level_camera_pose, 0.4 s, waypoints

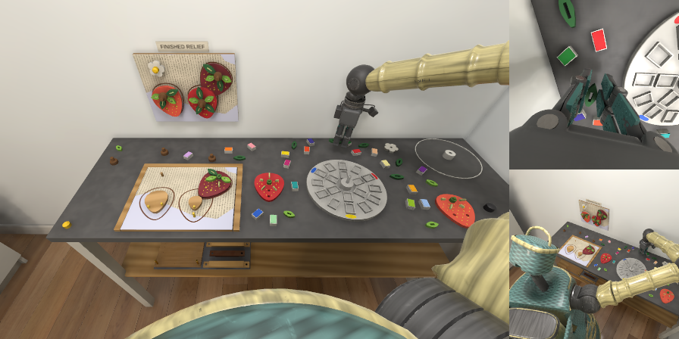R 323 553 688, 0 100 0, -37 0 -93, 20. Base. Head -22 46. Camera 611, 0 72 69, 100 0 0
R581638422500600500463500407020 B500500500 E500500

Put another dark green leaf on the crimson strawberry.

R562633413500600500446500416014
